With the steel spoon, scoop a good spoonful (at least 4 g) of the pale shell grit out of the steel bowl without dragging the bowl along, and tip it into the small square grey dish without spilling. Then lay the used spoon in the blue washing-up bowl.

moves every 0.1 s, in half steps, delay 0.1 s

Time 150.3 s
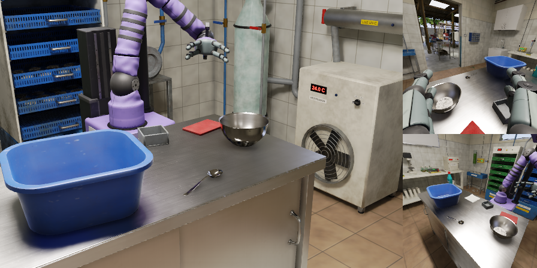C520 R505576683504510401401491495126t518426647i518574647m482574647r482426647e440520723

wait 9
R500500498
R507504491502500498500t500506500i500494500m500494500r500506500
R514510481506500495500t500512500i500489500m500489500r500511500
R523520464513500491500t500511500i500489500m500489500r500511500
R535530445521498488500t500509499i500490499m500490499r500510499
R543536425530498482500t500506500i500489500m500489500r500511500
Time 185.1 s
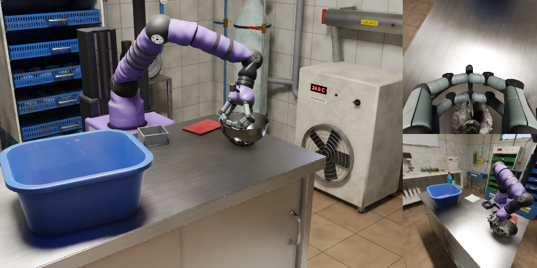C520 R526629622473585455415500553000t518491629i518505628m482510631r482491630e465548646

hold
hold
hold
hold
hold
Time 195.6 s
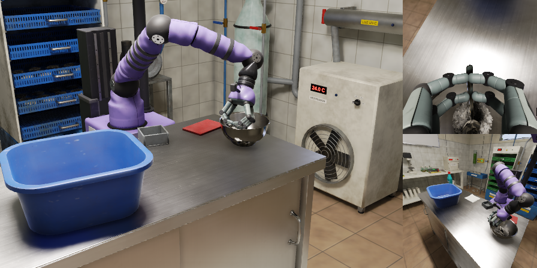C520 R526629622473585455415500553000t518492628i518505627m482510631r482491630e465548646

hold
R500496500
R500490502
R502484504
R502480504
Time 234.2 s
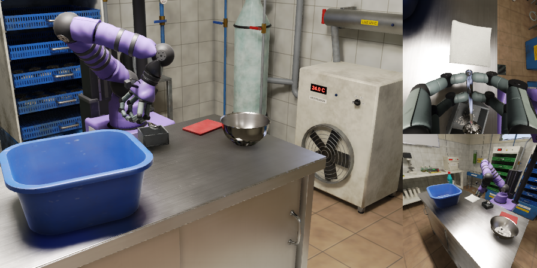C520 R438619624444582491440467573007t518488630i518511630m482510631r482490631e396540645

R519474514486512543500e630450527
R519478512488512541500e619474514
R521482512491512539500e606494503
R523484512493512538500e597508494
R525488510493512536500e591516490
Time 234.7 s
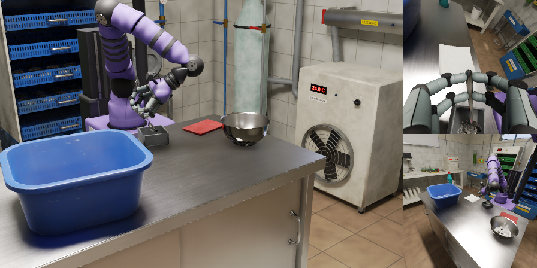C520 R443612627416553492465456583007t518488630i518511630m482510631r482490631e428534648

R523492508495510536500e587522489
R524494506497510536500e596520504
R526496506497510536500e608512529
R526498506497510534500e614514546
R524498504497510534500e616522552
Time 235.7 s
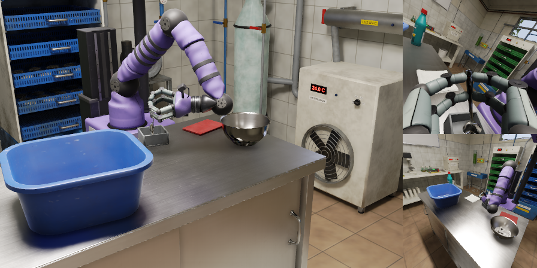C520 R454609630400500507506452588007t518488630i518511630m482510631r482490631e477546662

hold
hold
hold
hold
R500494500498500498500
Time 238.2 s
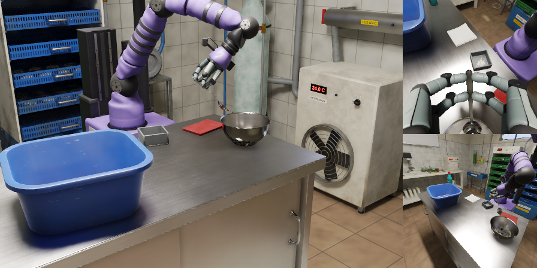C520 R499595637433574492486499599007t518488630i518511630m482510631r482490631e468532678

R522520504494502496500
R508508503
R502502502500500498500
hold
R498500500
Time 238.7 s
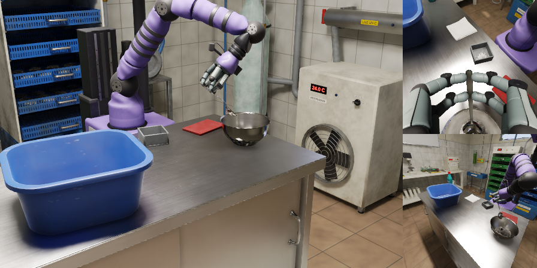C520 R503598637435575490488502599007t518488630i518511630m482510631r482490631e470533678

hold
R502502500500500502500
R510512501499500508500
R520524502497500516500
R530538505496500526500
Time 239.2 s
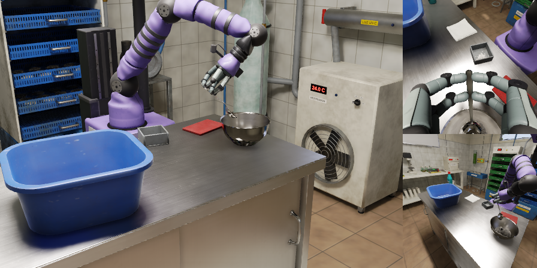C520 R504600637430571490487502599007t518488630i518511630m482510631r482490631e475537677

R534548505495498532500e579566497
R532550505496498528500e574566504
R524546504496498520500e559556513
R512542501497500510500e537538511
R506538501
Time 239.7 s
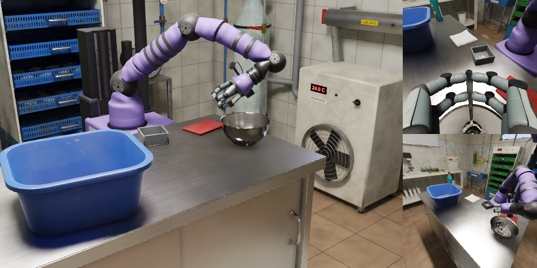C520 R511613638416553487486502599007t518488630i518511630m482510631r482490631e491552677

R506528501501500492500
R508522503503500484500
R510518503504500478500
R516516503504500476500
R522518504504500476500
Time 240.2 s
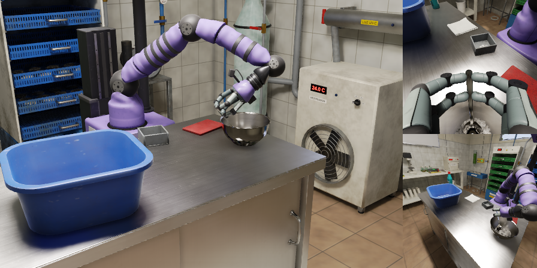C520 R514620639425565489487502599007t518488630i518511630m482510631r482490631e490551677

R522520502504500474500
R514522501505500470500
R508524503505500466500
R508516503505500464500
R508506501505500464500
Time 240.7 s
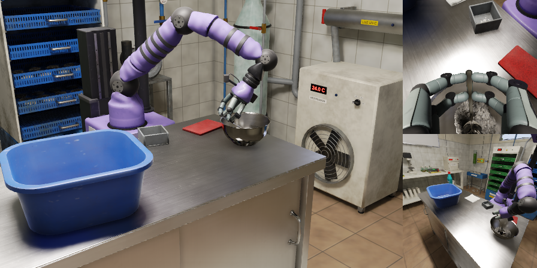C520 R519626639447584492487502599007t518488630i518511630m482510631r482490631e482543676

R510500501505500464500
R508498501505500464500
R502496500505500466500
R494494499505500466500
R484490499505500468500
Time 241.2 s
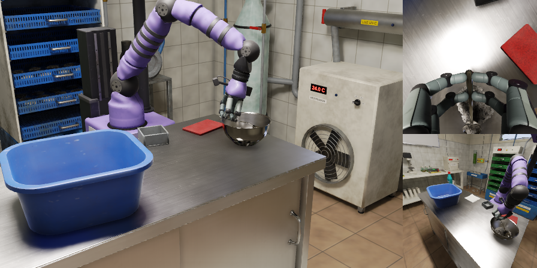C520 R521626639478597496488502599007t518488630i518511630m482510631r482490631e467532677

R478488498505500468500
R480492498507500466500
R482496496507500464500
R486498497505500464500
R488500499505500464500
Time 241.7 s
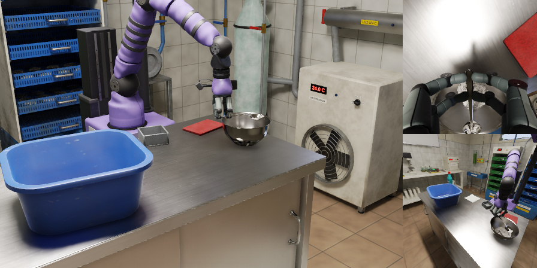C520 R517625639510600500488501599007t518488630i518511630m482510631r482490631e450523680

R490500499505500464500
R490500499505500466500
R492498499504500474500
R496498500504500482500
hold
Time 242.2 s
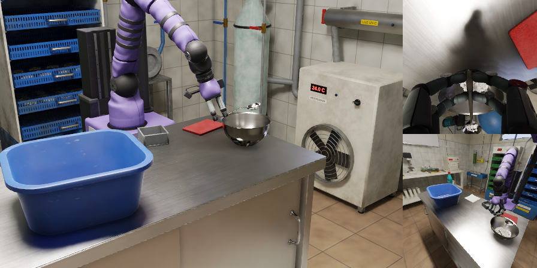C520 R516625639536593504489501599007t518488630i518511630m482510631r482490631e440520681

R500500500
hold
hold
hold
R494500499500498500500
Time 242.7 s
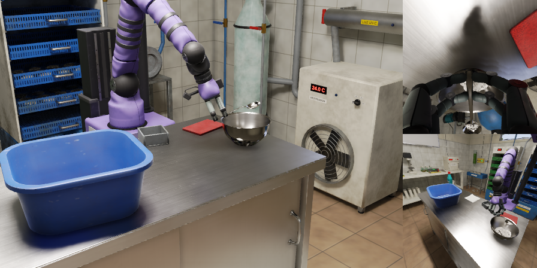C520 R516625639537593504488500599007t518488630i518511630m482510631r482490631e440520681

R486500497500496500500
R475502492500494500500
R465502489500490502500
R451502486498486502500
R443504483498482502500
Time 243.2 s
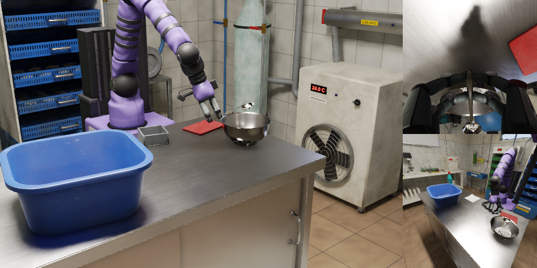C520 R506626636535593507479501598007t518488630i518511630m482510631r482490631e437520681

R451506486500484502500e477500488
R465504489502490502500e470502477
R471502491500492502500e466502475
R471500491500490500500e464502477
R471500489500490500500e464504477
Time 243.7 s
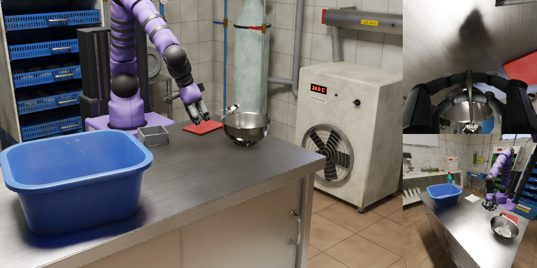C520 R496627633533594511468501595007t518488630i518511630m482510631r482490631e429520676

R465502489500490500500e456506472
R455504488500486502500e443510465
R447504485500484502500e435514462
R439504481502480500500e423520459
R430504478502476500500e410530454
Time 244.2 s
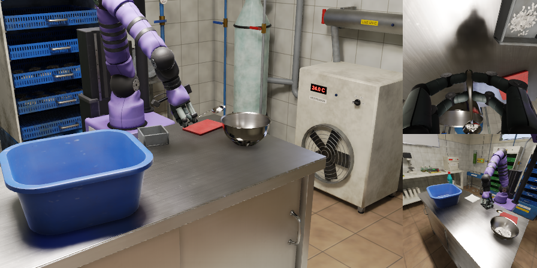C520 R484628630530594515455500590007t518488630i518511630m482510631r482490631e413523667

R424508477500474500500e400540451
R421510479500474500500e394550451
R423512479502474500500e394562451
R424516477502474500500e396576451
R425522480502472500500e394594451
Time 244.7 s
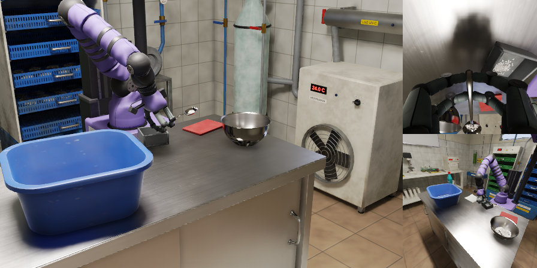C520 R462631624526594523435500576007t518488630i518511630m482510631r482490631e384539654

R427526482502472498500e396612451
R433528482502474498500e405622456
R439530485502476498500e421630461
R451528488502478498500e441624467
R463524491502482500500e458610474
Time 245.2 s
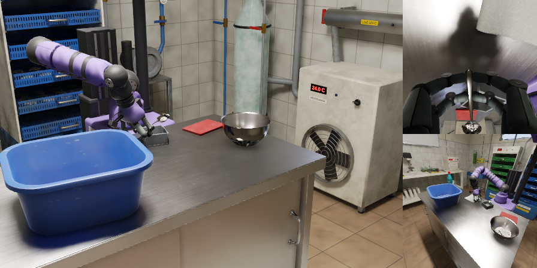C520 R444639620522593530418501558007t518488630i518511630m482510631r482490631e359572644

R474518496502488500500e475584482
R484512499502494500500e487552491
R492506499500496500500e494526496
Re500510496
hold
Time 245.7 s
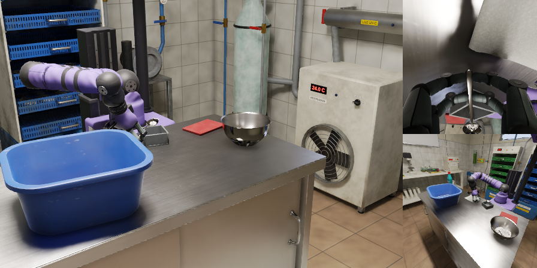C520 R440642619520593532415500552007t518488630i518511630m482510631r482490631e355586641

hold
hold
hold
R500492500496500506500e504498496
R498486500491500511500e511492493
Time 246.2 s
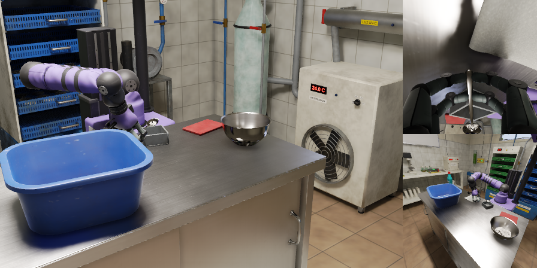C520 R440641619518594530415500552007t518488630i518511630m482510631r482490631e356586641

R498476498484500521500e521472490
R498466498477500530500e535442491
R500460500473498534500
R502458500473498536500
R506458503473498538500
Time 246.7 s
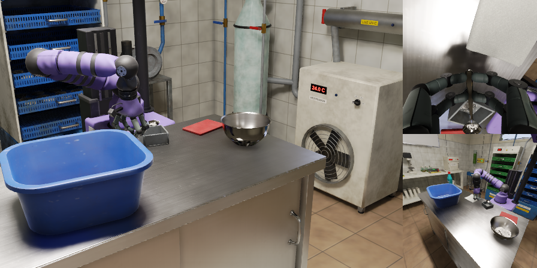C520 R439632618491599510416487553007t518488630i518511630m482510631r482490631e366569639

R510460505471498538500e575404510
R513460507471496538500t500507496i499487492m499486490r499514492e583406515
R515462509473496538500
R519464510473498538500
R521466512473498538500
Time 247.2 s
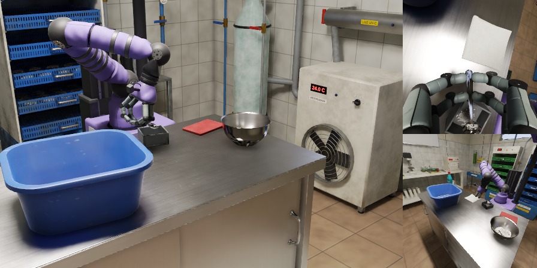C520 R442620620452586481423470557007t518488630i518511630m482510631r482490631e390546642

R525470514474498540500e618436524
R527474516476498540500e631434541
R529476519477498538500e627450543
R527480516479500536500e616472532
R527486514481500533500e607490519
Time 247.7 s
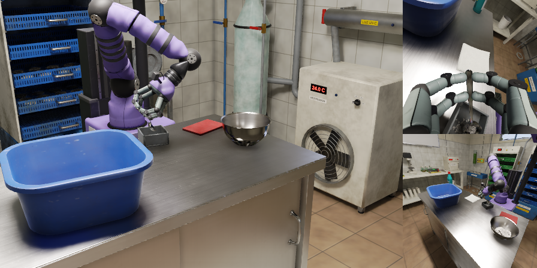C520 R448614623428559465435458564007t518488630i518511630m482510631r482490631e423532650

R529488517481500533500e599502513
R529490519481500533500e596514506
R529492517481500533500e592520504
R529496517481500533500e590526506
R529498519481500533500e595524520
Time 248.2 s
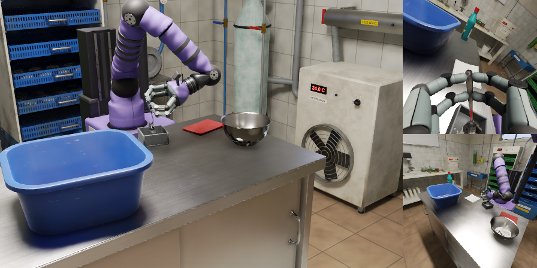C520 R456610628413523457451452573007t518488630i518511630m482510631r482490631e450536652

R529500519483498531500e599518543
R527500516484498527500e592516554
R519500512488500521500e568516544
R511498507493500513500e542512530
Re519506516
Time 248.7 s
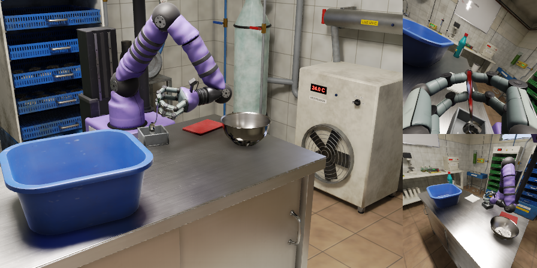C520 R462609631411501455461452578007t518488630i518510630m482510631r482490631e471540662

hold
R500500500500500500500
hold
R500500500
R498494500500500498500
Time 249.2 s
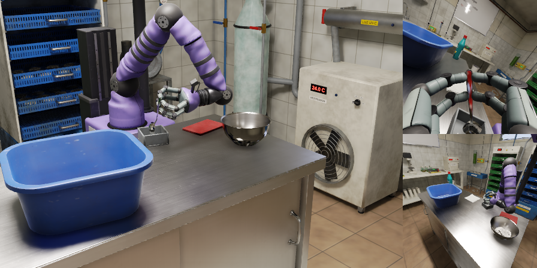C520 R462609631411500455461452578007t518488630i518510630m482510631r482490631e471540663

R494484499499500492500e484480519
R486470497497498484500e466458541
R478452494498496474500e442438563
R471440489499496462500e413426575
R463436483500496454500e387428577
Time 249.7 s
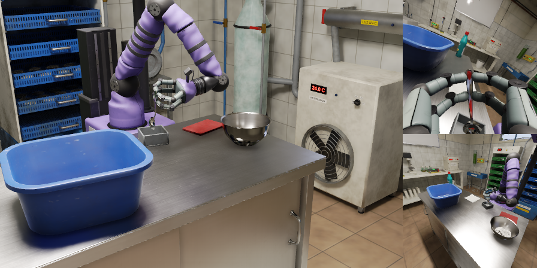C520 R457600629413517453450462578007t518488630i518510630m482510631r482490631e458527676

R458440474500496450500
R456448470500496448500
R455456466500496448500
R455464460502498448500
R456468452502498448500
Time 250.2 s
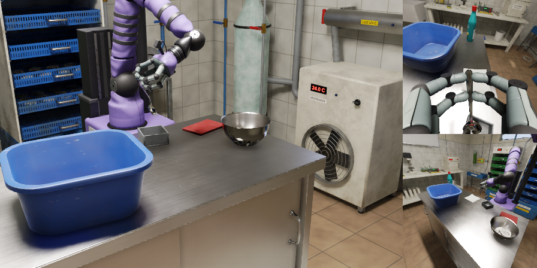C520 R446588621433557451436491576007t518488630i518510630m482510631r482490631e428517697

R456474446500498450500
R455478440500500450500
R454480428500504450500
R458484430500506456500
R470490447498504472500
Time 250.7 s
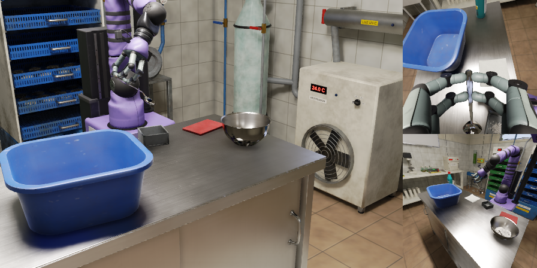C520 R433582602467582452442522578007t518488630i518510630m482510631r482490631e419516706

R483494462497502484500e484500481
R487496469499504488500e474500472
R487498467499504488500e474502470
R485498467499504488500e474502472
R485496467499504488500e476504472
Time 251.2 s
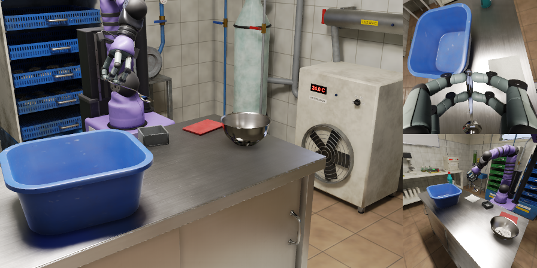C520 R430582593475584452447529579007t518488630i518510630m482510631r482490631e413517699

R483498462499506490500e485504469
R483500458499508492500e493504465
R486498457497508494500e497504464
R484498456497508492500e493504463
R484498454499508492500e478508456
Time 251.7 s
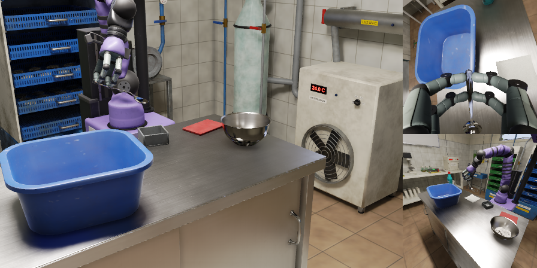C520 R426581582479585452455535582007t518488630i518510630m482510631r482490631e411518689

R481502442499510492500e448522431
R478508426499514492500e436534408
R473514413499516490500e450540401
R472524403499518488500
R471536395501520484500i499488493m499486490r499514491
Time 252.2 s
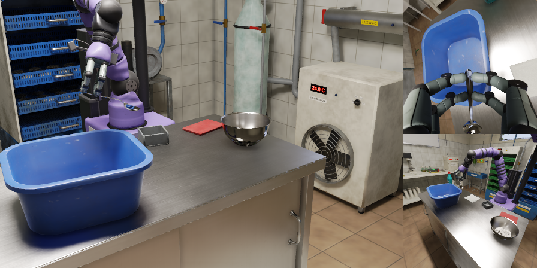C520 R419584561481587455470539587007t518488630i518510630m482510631r482490631e397527665

R469552395504520480500
R470566401504518476500
R473576411504516472500
R475586418505514470500
R478592428502510474500e484578434
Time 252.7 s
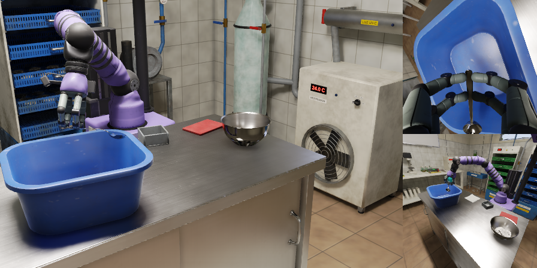C520 R411604535495592462495538593007t518488630i518510630m482510631r482490631e390550638

R483596436502508482500e493574445
R488596447499504490500e496568453
R490598457e495562461
R492586471e496548472
R496574482
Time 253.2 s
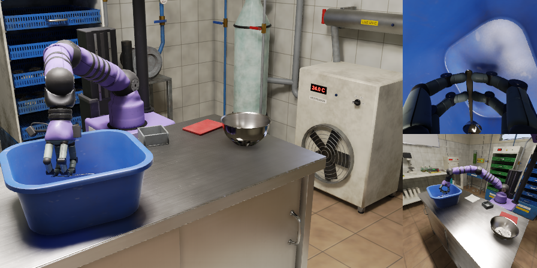C520 R408633520502593463501537593007t518488630i518510630m482510631r482490631e388568625

R497558492500500500500
R500544496e489530493
R500532498e488524495
R498524500
R500516502
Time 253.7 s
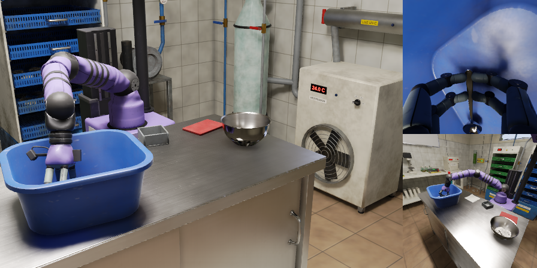C520 R408644520502593463501537593007t518488630i518510630m482510631r482490631e386575623

R500510502
hold
hold
hold
Rt500504498i499494497m499493496r499507496
Rt500500499i500499500m500499500r500501500
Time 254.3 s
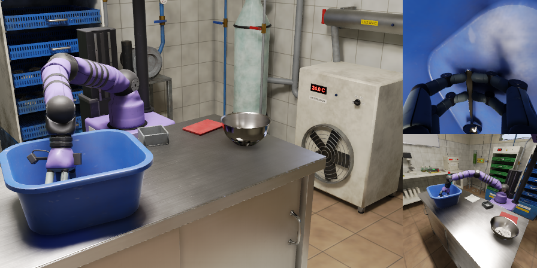C520 R408645520502593463501537593007t518488630i518510630m482510631r482490631e386576623

Rt500499500i500501500m500501500r500499500
Rt500498500i500502500m500502500r500498500
R500500500t500497500i500503500m500503500r500497500
Rt500494500i500506500m500507499r500493499
Rt500496500i500506500
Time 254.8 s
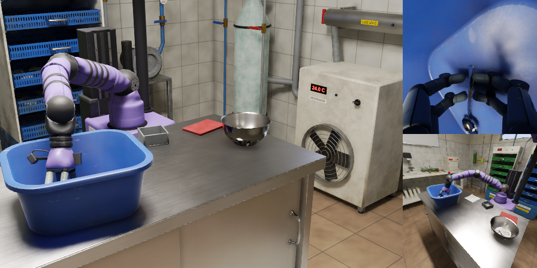C520 R408645520502593463501537593014t518484630i518514630m482513631r482486631e386576623

Rm500505500
hold
hold
R500496500
R500490500
R500474502t500495500i500505500m500505500r500495500
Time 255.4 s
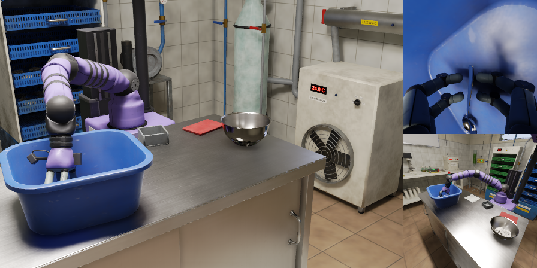C520 R408644520502593463501537593020t518482630i518518630m482518631r482482630e386575623

R500452504498500500500t500489502i500511500m500511500r500489500
R501428508494502501500t500488501i500512500m500512500r500488500
R501412514492502503500
R503400516492500505500
R503394516490500505500
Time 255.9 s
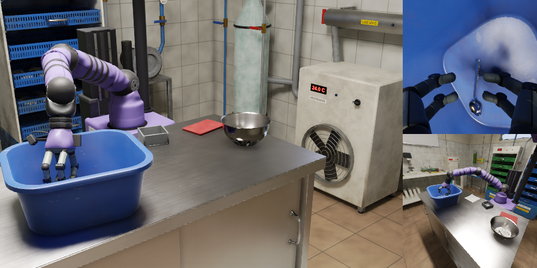C520 R408626522500591458501542591045t518469631i518530630m482530631r482470631e386564629

R501396516490502503500
R503400516492500503500
R503418512494500503500
R501444508494500503500e512470519
R497470506
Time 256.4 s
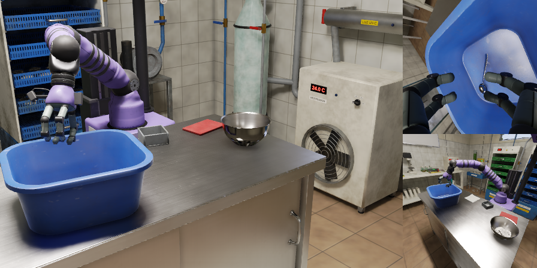C520 R408599525496587450500550587046t518469631i518531630m482531631r482469631e388553636

R500488502
hold
hold
hold
hold
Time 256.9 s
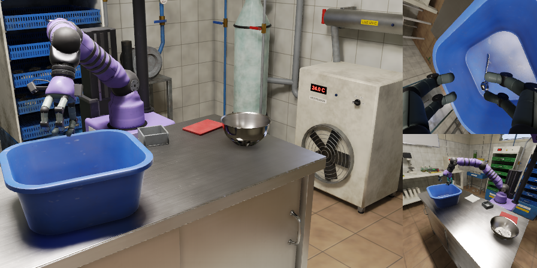C520 R408598526496587450499550587046t518469631i518531630m482531631r482469631e389552637

hold
hold
hold
hold
hold
